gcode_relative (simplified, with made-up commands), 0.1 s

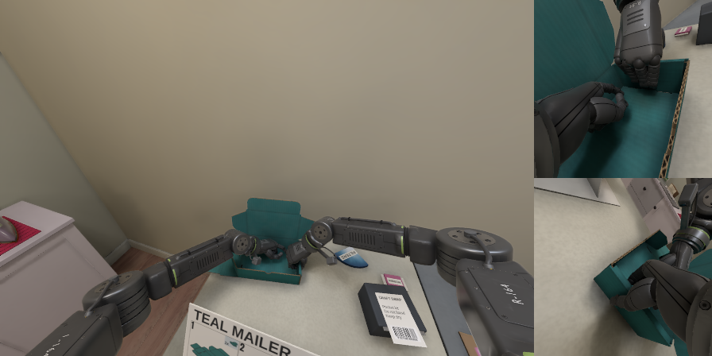R 485 -153 829, 5 -14 -99, -1 99 -14, 0, tips 17 29 106, 15 44 100, 5 40 54, -9 38 49, -19 36 42. L 523 -79 816, -21 -28 -94, -62 78 -9, 0, tips 27 -65 79, 24 -92 102, 4 -34 54, -9 -31 49, -19 -32 46. Base. Camera 143 -10 1450, 83 -8 -56, -10 -100 0

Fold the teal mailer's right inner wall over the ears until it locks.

T1 G91 G1 X0.0 Y-0.3 Z-2.5
